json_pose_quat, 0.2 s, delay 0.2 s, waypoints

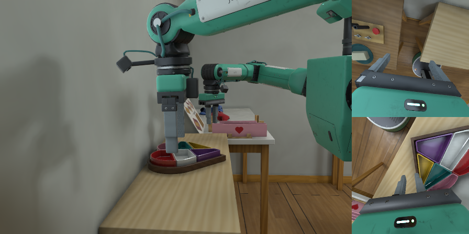R 493 -294 154, 1 -1 -100, 72 69 0, 24. L 557 434 247, 0 0 -100, 0 -100 0, 110. Base. Camera 486 992 376, 12 -98 -15, -99 -12 -3
{"right": {"position": [0.493, -0.294, 0.154], "rotation": [0.007, 0.392, 0.920, 0.000], "gripper": 0.024}, "left": {"position": [0.557, 0.434, 0.247], "rotation": [0.001, 1.000, 0.000, -0.001], "gripper": 0.110}, "base": [0.000, 0.000, 0.000]}

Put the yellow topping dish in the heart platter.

{"right": {"position": [0.477, -0.292, 0.170], "rotation": [0.003, 0.392, 0.920, -0.001]}, "left": {"position": [0.558, 0.434, 0.248], "rotation": [0.000, 1.000, 0.000, 0.000]}}
